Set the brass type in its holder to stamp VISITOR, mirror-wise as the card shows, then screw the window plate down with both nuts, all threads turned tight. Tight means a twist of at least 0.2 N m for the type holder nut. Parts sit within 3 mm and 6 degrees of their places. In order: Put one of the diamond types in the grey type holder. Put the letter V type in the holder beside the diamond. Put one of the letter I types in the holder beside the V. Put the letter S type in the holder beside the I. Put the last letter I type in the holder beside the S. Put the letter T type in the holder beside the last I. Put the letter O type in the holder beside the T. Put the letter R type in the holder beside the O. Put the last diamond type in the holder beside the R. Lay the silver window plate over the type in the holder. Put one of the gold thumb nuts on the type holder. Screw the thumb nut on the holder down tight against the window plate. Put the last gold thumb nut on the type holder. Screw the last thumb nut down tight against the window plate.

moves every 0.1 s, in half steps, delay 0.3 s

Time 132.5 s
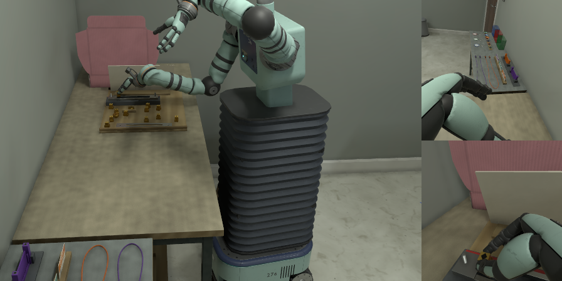C527 R401698747426567491488501599002t512528604i514549605m506537553e502691753 L461601610422563495475476594081t513510603i518411604m503411605e535578578

R501498502
R499498503
hold
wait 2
R503498501500504500500
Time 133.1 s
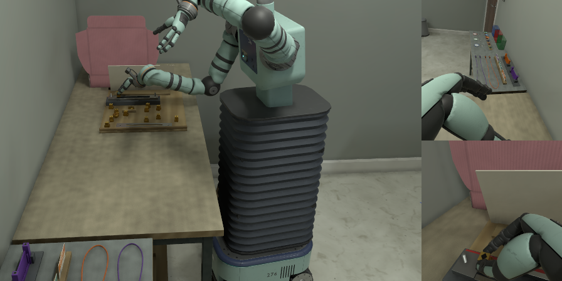C527 R400699747427567491488500599002t512528604i514549605m506537553e502691753 L461601609422563495475476594081t513510603i518411604m503411605e535578578

R504502500500508500500
R503504501500508500500
R500506500
R500508500
